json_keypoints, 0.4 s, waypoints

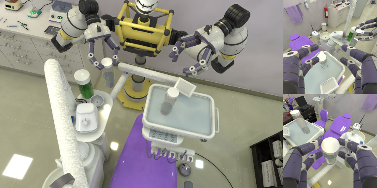R 730 -95 1364, 62 49 -61, 61 -79 -1, 49, tips 30 -36 234, 29 40 234, -29 46 234, -29 -43 234. L 736 316 1506, 56 -58 -59, -73 -68 -2, 89, tips 29 58 234, 29 -57 234, -29 -57 234, -29 58 234. Camera 1407 196 2167, -55 -5 -84, -22 97 9
{"right": {"points": [655.4, -153.3, 1437.7, 708.8, -67.0, 1364.8, 751.2, -122.0, 1363.9], "thumb": [29.6, -35.6, 233.6], "index": [29.5, 39.5, 233.7], "middle": [-29.5, 46.2, 234.1], "ring": [-29.5, -43.1, 233.7]}, "left": {"points": [669.1, 385.9, 1576.9, 696.2, 278.7, 1504.9, 776.3, 353.1, 1507.3], "thumb": [29.5, 57.7, 234.4], "index": [29.5, -57.3, 234.5], "middle": [-29.5, -57.4, 234.2], "ring": [-29.5, 57.7, 234.3]}}

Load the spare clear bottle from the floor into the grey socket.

{"right": {"points": [717.5, -149.5, 1468.7, 773.4, -65.8, 1397.8, 808.7, -107.6, 1397.5], "thumb": [29.4, -12.9, 225.6], "index": [29.5, 3.9, 221.0], "middle": [-29.5, 9.4, 222.2], "ring": [-29.5, -8.6, 223.4]}, "left": {"points": [668.4, 386.2, 1577.3, 695.5, 279.0, 1505.5, 775.6, 353.4, 1507.9], "thumb": [29.5, 57.5, 234.3], "index": [29.5, -57.6, 234.5], "middle": [-29.5, -57.3, 234.2], "ring": [-29.5, 57.3, 234.1]}}
